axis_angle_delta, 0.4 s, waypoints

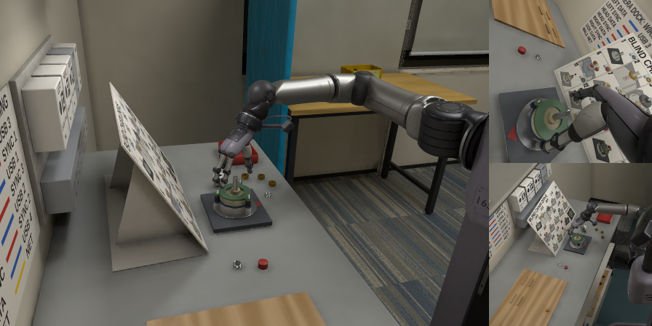R 401 -450 97, 0 0 -100, 98 22 0, 81, tips 12 -11 103, 20 89 104, 6 90 105, -8 34 55. Base. Camera 872 263 546, -51 -74 -43, -83 56 4

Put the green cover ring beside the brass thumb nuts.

position: 0.0 0.1 -3.7; rotation: -0.86 -0.51 0.07 0.4; thumb: 0.0 0.0 0.0; index: 0.0 0.1 0.0; middle: 0.0 -0.1 0.0; ring: 0.0 0.0 0.0
base: 0.0 0.0 0.0
